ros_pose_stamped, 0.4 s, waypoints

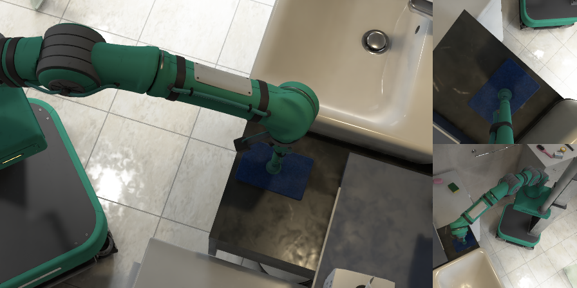R 452 605 -5, 0 0 -100, -100 -10 0, 40. Camera 843 227 1450, -32 19 -93, 46 89 2
pose: {position: {x: 0.4517, y: 0.6049, z: -0.0053}, orientation: {x: 0.741, y: -0.671, z: -0.001, w: 0.001}}
gripper: {position: 0.0400}

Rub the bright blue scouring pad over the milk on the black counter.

pose: {position: {x: 0.4241, y: 0.6324, z: -0.0065}, orientation: {x: 0.740, y: -0.673, z: 0.000, w: 0.001}}
